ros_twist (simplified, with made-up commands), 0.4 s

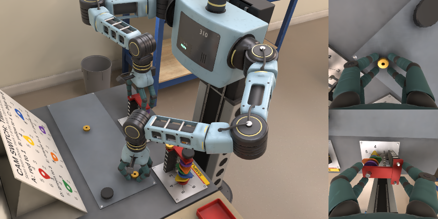R 313 -37 137, -2 0 -100, -7 -100 0, 81, tips 19 -51 131, 19 47 131, -19 45 131, -19 -44 132. L 461 156 23, 0 -1 -100, 69 -72 0, 18, tips 19 17 132, 19 -17 131, -19 -17 131, -19 17 131. Camera 853 699 887, -50 -56 -65, -79 60 9

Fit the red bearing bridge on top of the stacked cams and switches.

right_twist: {linear: {x: 0.001, y: 0.002, z: -0.003}, angular: {x: 0.00, y: 0.00, z: 0.00}}
right_gripper: {position: 0.066}
right_thumb: {thumb_x: 0.000, thumb_y: 0.000, thumb_z: 0.000}
right_index: {index_x: 0.000, index_y: -0.002, index_z: 0.000}
right_middle: {middle_x: 0.000, middle_y: 0.000, middle_z: 0.000}
right_ring: {ring_x: 0.000, ring_y: 0.000, ring_z: 0.000}
left_twist: {linear: {x: 0.000, y: 0.000, z: 0.000}, angular: {x: 0.00, y: 0.00, z: 0.00}}
left_gripper: {position: 0.018}
left_thumb: {thumb_x: 0.000, thumb_y: 0.000, thumb_z: 0.000}
left_index: {index_x: 0.000, index_y: 0.000, index_z: 0.000}
left_middle: {middle_x: 0.000, middle_y: 0.000, middle_z: 0.000}
left_ring: {ring_x: 0.000, ring_y: 0.000, ring_z: 0.000}
